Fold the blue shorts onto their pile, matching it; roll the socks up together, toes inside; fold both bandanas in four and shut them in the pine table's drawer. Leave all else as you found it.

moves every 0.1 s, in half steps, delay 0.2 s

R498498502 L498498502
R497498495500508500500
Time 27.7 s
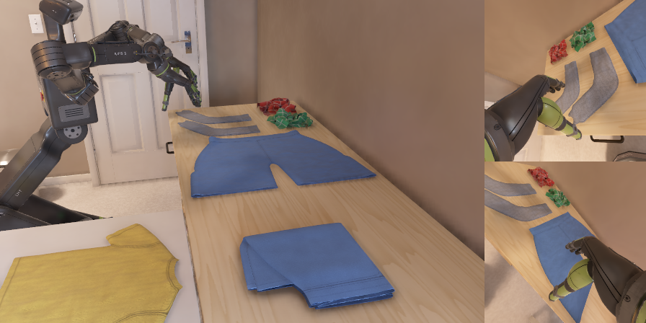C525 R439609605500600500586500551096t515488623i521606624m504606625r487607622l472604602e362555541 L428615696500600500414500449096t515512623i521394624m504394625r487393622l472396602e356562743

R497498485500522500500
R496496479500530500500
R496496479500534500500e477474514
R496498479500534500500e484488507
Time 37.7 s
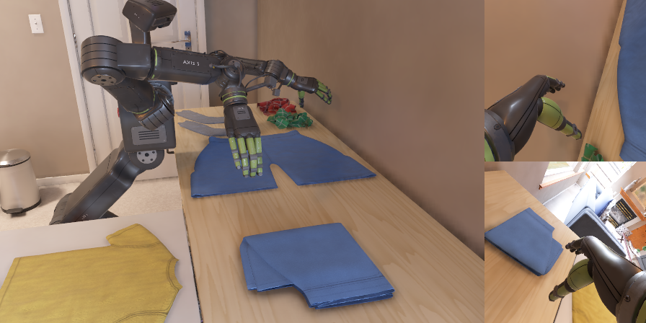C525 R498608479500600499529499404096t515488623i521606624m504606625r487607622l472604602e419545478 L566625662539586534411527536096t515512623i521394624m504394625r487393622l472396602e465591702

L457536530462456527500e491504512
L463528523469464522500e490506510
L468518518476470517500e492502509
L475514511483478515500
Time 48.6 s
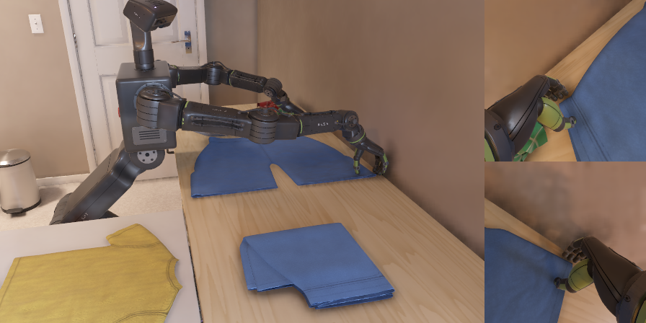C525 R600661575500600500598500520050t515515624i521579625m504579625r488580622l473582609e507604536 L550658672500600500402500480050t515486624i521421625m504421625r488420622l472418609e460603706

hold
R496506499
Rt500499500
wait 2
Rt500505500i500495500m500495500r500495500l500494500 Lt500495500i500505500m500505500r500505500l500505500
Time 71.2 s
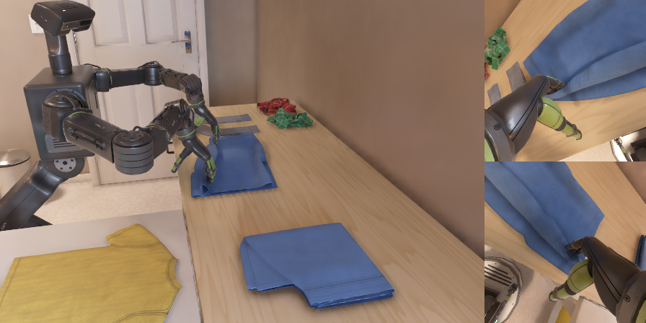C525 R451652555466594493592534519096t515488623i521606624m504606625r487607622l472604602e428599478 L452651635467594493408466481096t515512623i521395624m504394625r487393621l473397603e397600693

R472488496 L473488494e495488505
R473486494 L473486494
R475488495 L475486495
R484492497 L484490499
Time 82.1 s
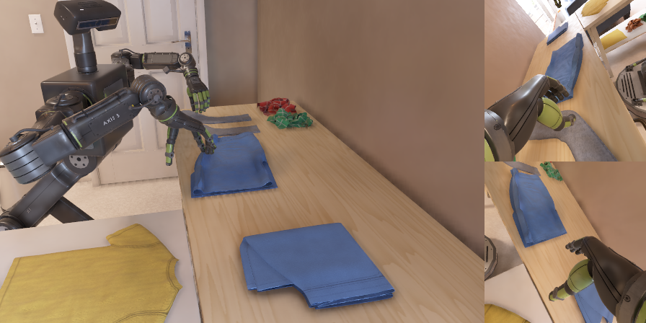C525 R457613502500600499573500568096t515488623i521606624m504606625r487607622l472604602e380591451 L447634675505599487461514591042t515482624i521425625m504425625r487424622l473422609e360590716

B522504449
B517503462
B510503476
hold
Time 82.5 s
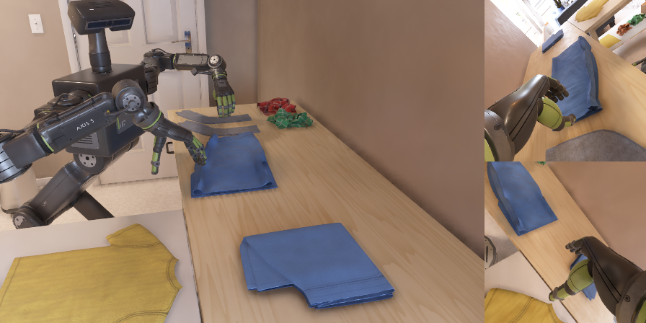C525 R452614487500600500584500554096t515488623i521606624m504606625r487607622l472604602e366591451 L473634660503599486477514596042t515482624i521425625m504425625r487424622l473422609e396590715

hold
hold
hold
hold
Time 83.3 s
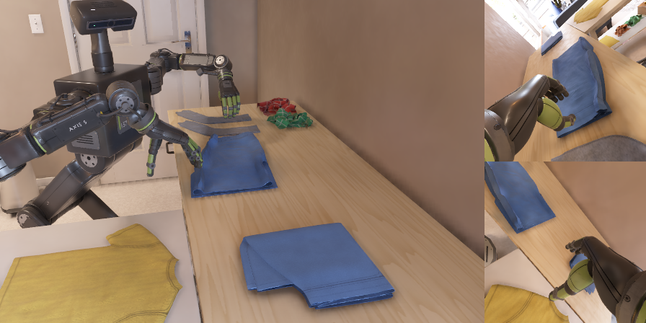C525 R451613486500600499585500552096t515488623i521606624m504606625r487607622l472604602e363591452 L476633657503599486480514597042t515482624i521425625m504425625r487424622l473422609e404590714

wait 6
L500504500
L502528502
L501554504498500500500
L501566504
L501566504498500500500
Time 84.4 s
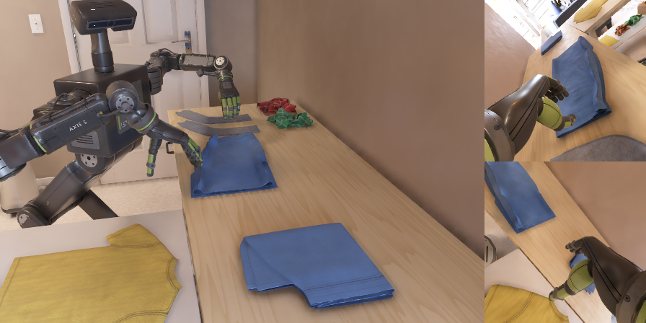C525 R451613485500600499585500552096t515488623i521606624m504606625r487607622l472604602e363591452 L476636657503599486480514597042t515482624i521425625m504425625r487424622l473422609e404590714

L501566504496500499500
L501562504
L502538502
hold
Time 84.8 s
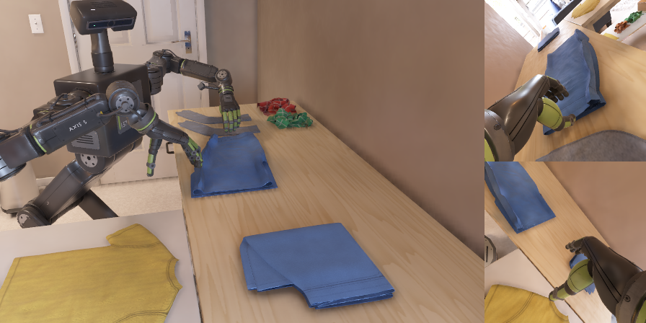C525 R451613486500600499585500552096t515488623i521606624m504606625r487607622l472604602e363591452 L476650658503599484480517597042t515482624i521425625m504425625r487424622l473422609e405591714

L500500500
L500498500
hold
hold
L500500498
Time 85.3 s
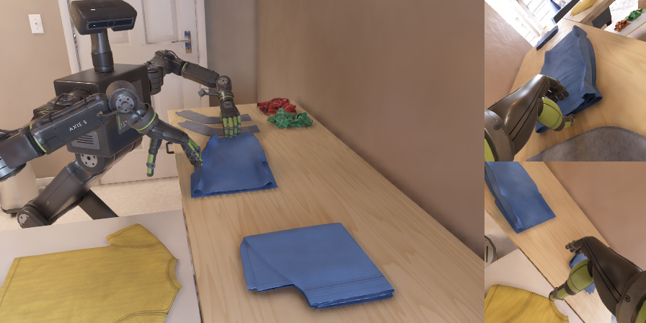C525 R451613486500600499585500552096t515488623i521606624m504606625r487607622l472604602e363591452 L476655659503599483480517596042t515482624i521425625m504425625r487424622l473422609e407591714

L500502498
L500504498
L500504498
L500504498
L500504500
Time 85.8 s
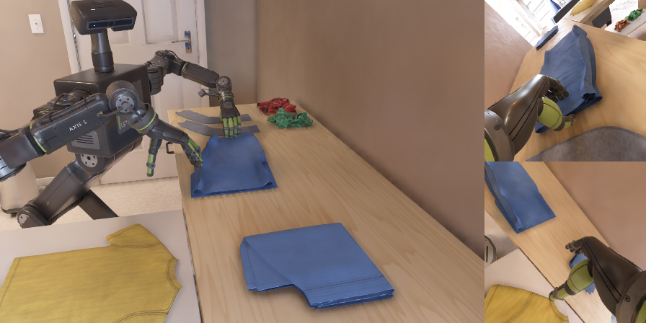C525 R451613486500600499585500552096t515488623i521606624m504606625r487607622l472604602e363591452 L476656658503599483480517596042t515482624i521425625m504425625r487424622l473422609e407591714

L500504500
L500504498
L500504498
L500504498
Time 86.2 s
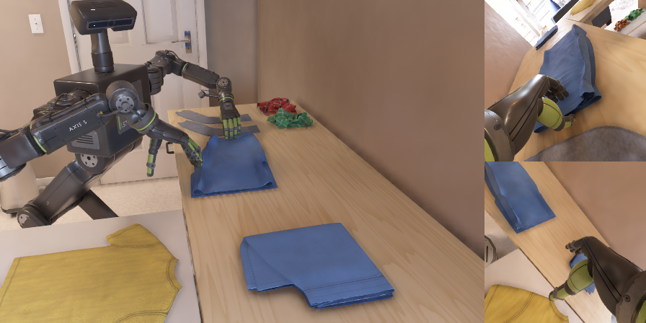C525 R451613486500600499585500552096t515488623i521606624m504606625r487607622l472604602e363591452 L476657658503599483480517596042t515482624i521425625m504425625r487424622l473422609e407591714

hold
L500502498
L500504498
L500506498
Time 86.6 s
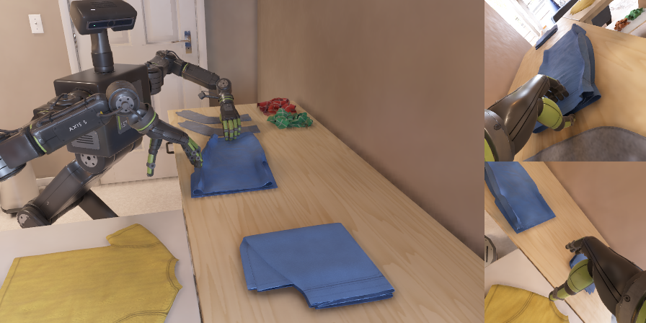C525 R451613486500600499585500552096t515488623i521606624m504606625r487607622l472604602e363591452 L476658658503598483480517596042t515482624i521425625m504425625r487424622l473422609e408591714

Lt500500501
hold
hold
hold
Lt499500500
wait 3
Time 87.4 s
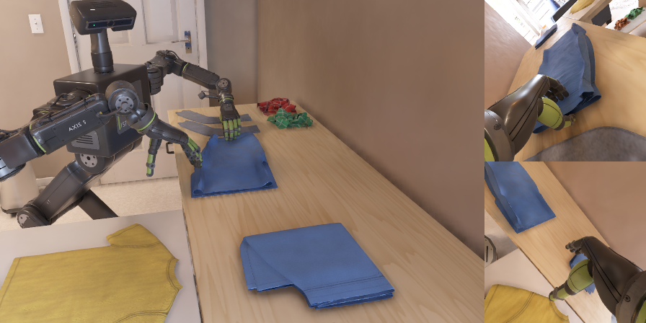C525 R450613485500600500585500552096t515488623i521606624m504606625r487607622l472604602e363591452 L476658658503599484480517597042t515482624i521425625m504425625r487424622l473422609e408591714

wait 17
Lt499496500i500504500m500505500r500505500l500506500
L502506498496502499500t500495500
L503504495494502499500i500504500m500505500r500505500l500505500
L502504492492500498500t500495500i500504500m500505500r500505500l500505500
L502504492492500498500t500496500i500504500m500505500r500505500l500505500
L502504492492500498500t500495500i500504500m500505500r500505500l500505500
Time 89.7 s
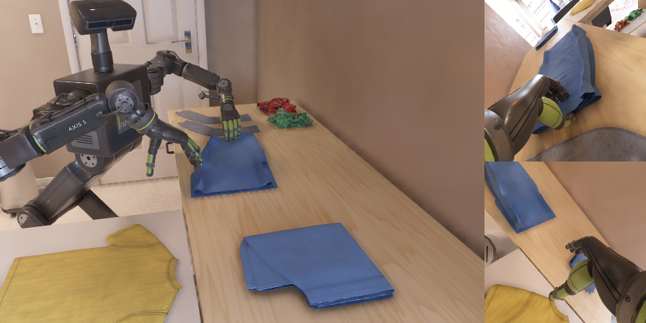C525 R450613486500600499585500552096t515488623i521606624m504606625r487607622l472604602e363591452 L477658657504598482481519596034t515479624i521429625m504430625r487429622l472428609e408591714

L502504492490500498500t500495500i500504500m500505500r500505500l500505500
L502502492490500498500t500495500i500504500m500505500r500505500l500505500
L501504494490500498500t500495500i500504500m500505500r500505500l500505500
L501504494488500498500t500495500i500504500m500505500r500505500l500505500
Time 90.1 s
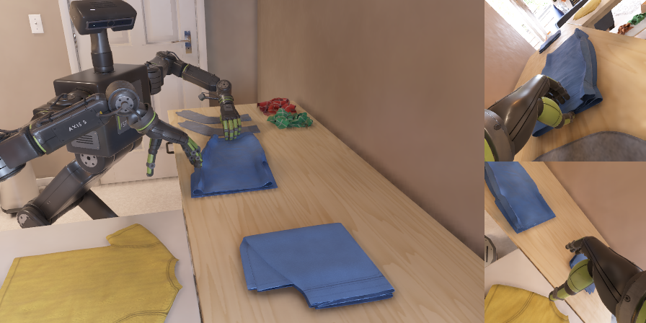C525 R450613486500600499585500552096t515488623i521606624m504606625r487607622l472604602e363591452 L477658656505597476481524595025t515475625i521434625m504436625r487436622l472435609e408592714

L501502494486500497500t500495500i500504500m500505500r500505500l500505500
L502502492486500497500t500495500i500504500m500506500r500505500l500505500
L502502492488500498500t500494500i500504500m500506500r500505500l500505500
L501502494488500498500t500494500i500504500m500506500r500505500l500505500
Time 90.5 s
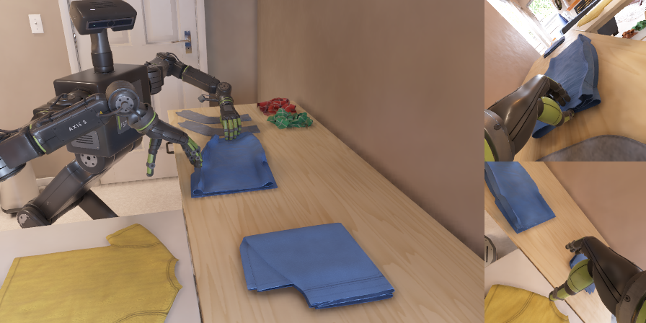C525 R450613486500600499585500552096t515488623i521606624m504606625r487607622l472604602e363591452 L477658655507594467481533592013t515470625i521440625m504443626r487443622l472442609e407594714

L501500494486500497500t500494499i500504500m500506499r500505500l501505500
Lt500494499i500505500m500506499r500505500l501505500
L501502496t500494499i500505500m500505499r500505500l500505500
Lt500494500i500505500l500503500
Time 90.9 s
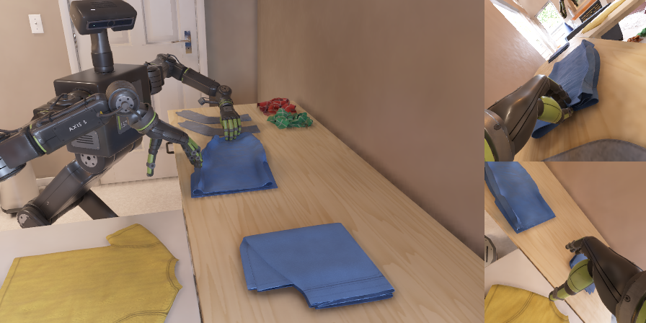C525 R451613486500600499585500552096t515488623i521606624m504606625r487607622l472604602e363591452 L477658654509591460482541590004t515465625i521444625m504449626r487449622l472447609e407595714

Lt500499499i500506499
L500502498t500499499i500506498
Lt500489497i499505498m501504498
Lt502475491i498511495m501507496
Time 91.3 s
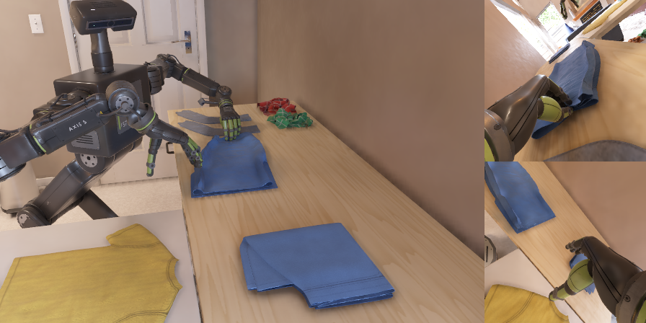C525 R450613485500600499585500552096t515488623i521606624m504606625r487607622l472604602e363591452 L477658653509591460482541589000t515465625i521449626m503451626r487453622l472451609e407595714

Lt504463483i498517492m501511494
Lt505461480i498520490m501512493
hold
hold
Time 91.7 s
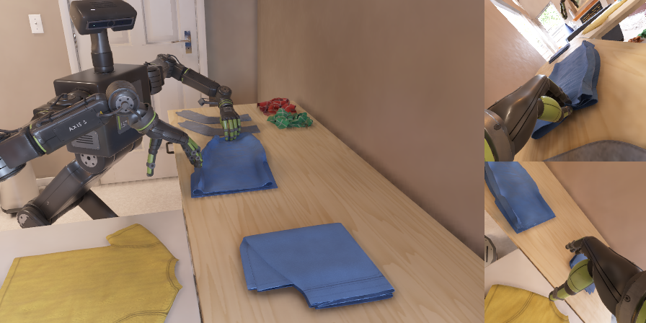C525 R450613486500600499585500552096t515488623i521606624m504606625r487607622l472604602e363591452 L477658653509591460482541589000t514462625i520448626m502451626r487453622l472451609e407595714

hold
hold
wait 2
L504482493505500503500
L505464485509502504500
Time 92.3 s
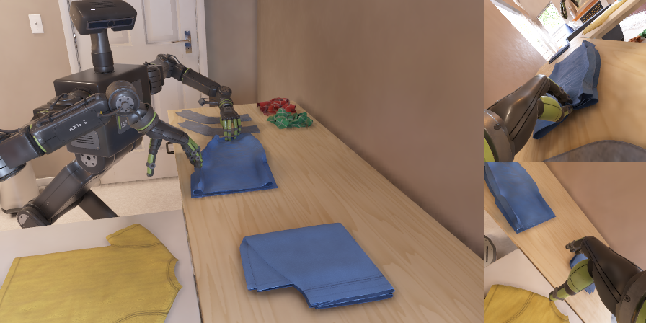C525 R451613486500600499585500552096t515488623i521606624m504606625r487607622l472604602e363591452 L478658653509591460482541589000t516461624i523448626m508450626r487453622l472451609e407595714

L504456478512502502500
L505456475512500502500
L508456473510500502500
L508456471510500502500
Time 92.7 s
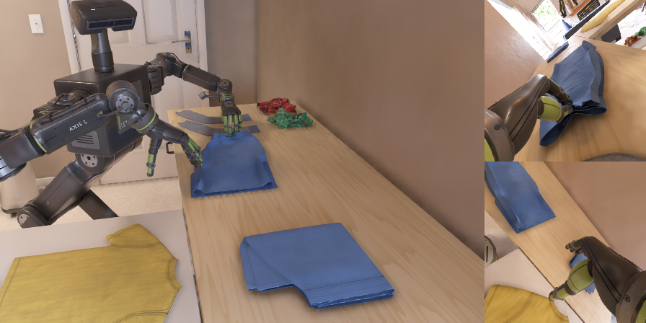C525 R451613486500600499585500552096t515488623i521606624m504606625r487607622l472604602e363591452 L478651650507594466482534592000t516461624i523448626m508450626r487453622l472451609e408593714

L508458469512500502500
L507462467512500502500
L507464465510500502500
L508464463510500502500
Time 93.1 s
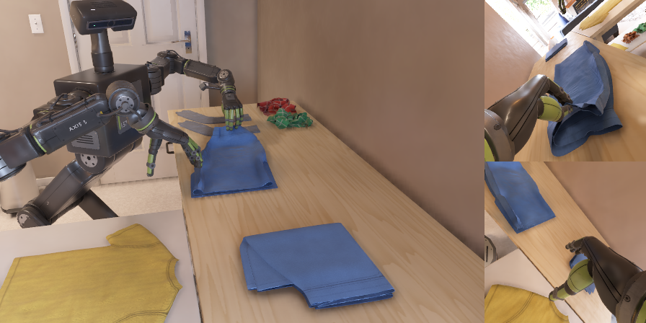C525 R451613486500600499585500552096t515488623i521606624m504606625r487607622l472604602e363591452 L480642645505596474481526595000t516461624i523448626m508450626r487453622l472451609e410591714

L510464463510500502500
L510466463510500502500
L508466463508500502500
L507468465508500502500
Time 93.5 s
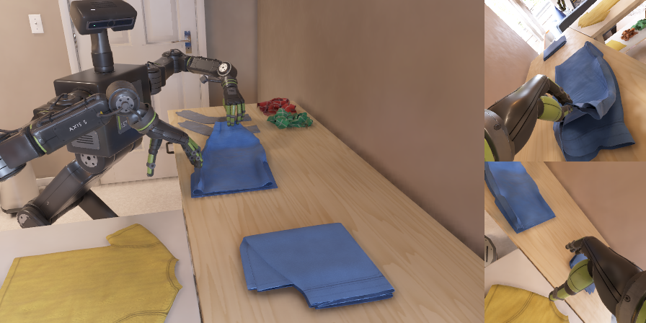C525 R451613485500600499585500552096t515488623i521606624m504606625r487607622l472604602e363591452 L481634636503598483481518597000t516461624i523448626m508450626r487453622l472451609e419591713

L505478477
hold
hold
hold
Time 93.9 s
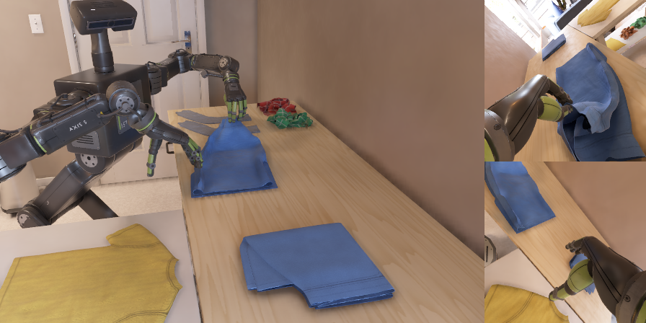C525 R451613485500600500585500552096t515488623i521606624m504606625r487607622l472604602e363591452 L482630632503599486481514597000t516461624i523448626m508450626r487453622l472451609e424591712

hold
hold
hold
hold
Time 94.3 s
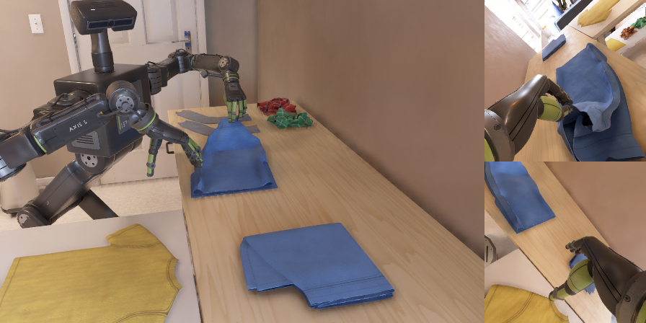C525 R451613485500600500585500552096t515488623i521606624m504606625r487607622l472604602e363591452 L482630632503599486481514597000t516461624i523448626m508450626r487453622l472451609e424591712

hold
L500500502
L497510516498500500500
L492518531496500499500
L490522537496500499500
L490522537496500499500
L490524537494500501500
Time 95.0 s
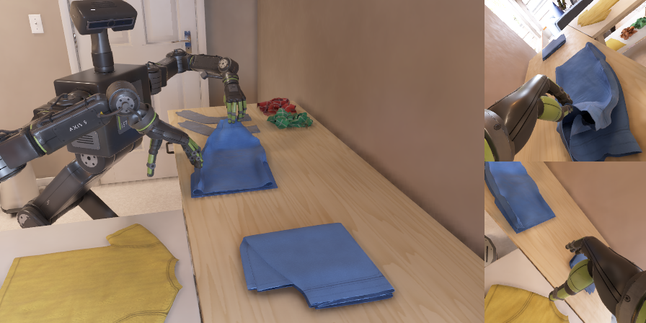C525 R451613485500600500585500552096t515488623i521606624m504606625r487607622l472604602e363591452 L482632635503599485480516597000t516461624i523448626m508450626r487453622l472451609e420591713

L492524537494500499500
L492526537494498499500
L490526537
L493528535496500499500
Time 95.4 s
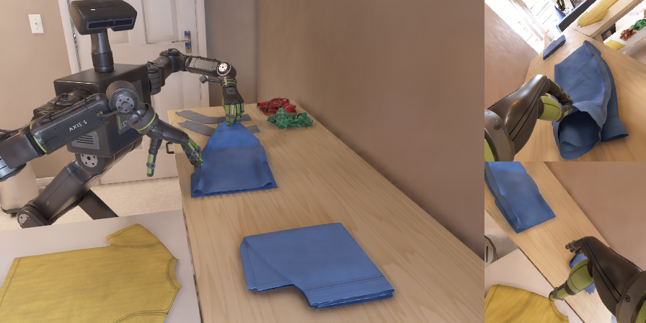C525 R451613485500600500585500552096t515488623i521606624m504606625r487607622l472604602e363591452 L480637643504598481481520596000t516461624i523448626m508450626r487453622l472451609e413590714

L493530533494500499500
L493530533492500498500
L491530533492500498500e481514502
L493530531492500498500e485514501
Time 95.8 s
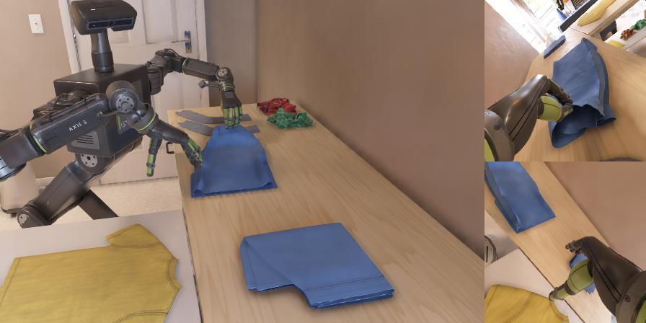C525 R451613486500600500585500552096t515488623i521606624m504606625r487607622l472604602e363591452 L478643650505597477480524595000t516461624i523448626m508450626r487453622l472451609e408590714

L494532529492500498500
L492534529492500498500
L495532525492500498500
L497520514
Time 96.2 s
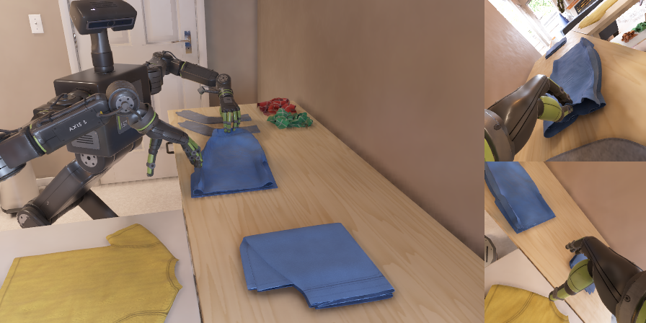C525 R451613486500600499585500552096t515488623i521606624m504606625r487607622l472604602e363591452 L477650657506595470480530593000t516461624i523449626m508450626r487453622l472451609e404592714

L499506504
hold
L500498500500500500500
hold
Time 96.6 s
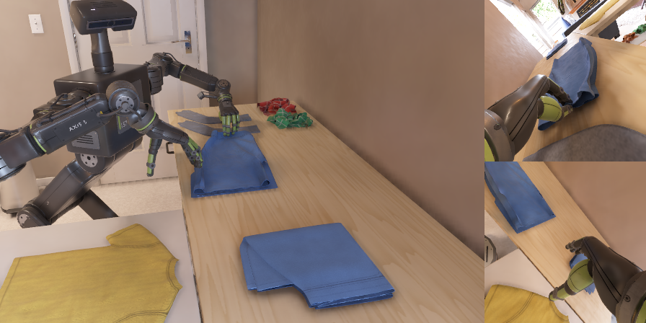C525 R451613486500600499585500552096t515488623i521606624m504606625r487607622l472604602e363591452 L476655660507594467481534592000t516461624i523449626m508450626r487453622l472451609e404593714

hold
hold
L502498500504500501500t504465482i496519491
L502494500508500502500t501479490i498507496m496502497r499491502l497491502
L502492498508500502500t499508500i499484501m496484500r498475502l497477503
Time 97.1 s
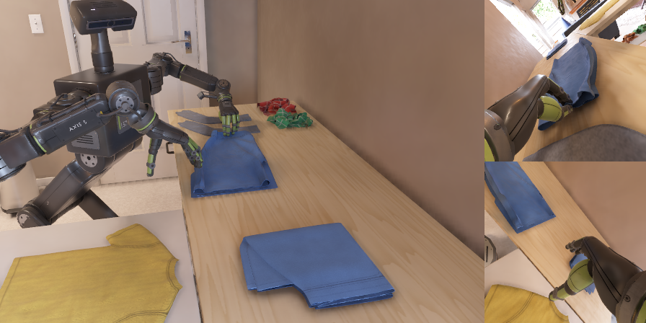C525 R451613486500600499585500552096t515488623i521606624m504606625r487607622l472604602e363591452 L476655660507594468481533592000t516461624i523449626m508450626r487453622l472451609e404593714

L500490498508500502500t499530501i499468501m499470500r498469500l500467501
L502488498510500502500t499536501i499474500m499468500r500473498
L502488500510500502500t500525500i499480498m499481499r502485498l502487498
L500488498508502502500t500509499i499492499m499492499r502492499l502493498
